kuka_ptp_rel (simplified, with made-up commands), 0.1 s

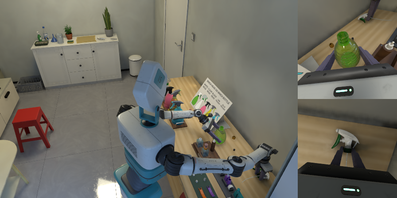R joints 80 35 -94 37 -91 70 26, 638 -423 16, 13 -5 -99, -39 -92 0, 35. L joints 59 4 -50 43 -99 48 -51, 683 -69 56, 35 -72 -60, -90 -44 0, 91. Torso joints 380. Base. Camera -428 -734 1239, 46 68 -57, 82 -57 -2

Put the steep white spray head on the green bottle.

R: PTP_REL {A1 -0.01, A2 -0.06, A3 0.02, A4 -0.10, A5 0.03, A6 0.02, A7 -0.06}
R: GRIP(29.8)
L: GRIP(88.4)
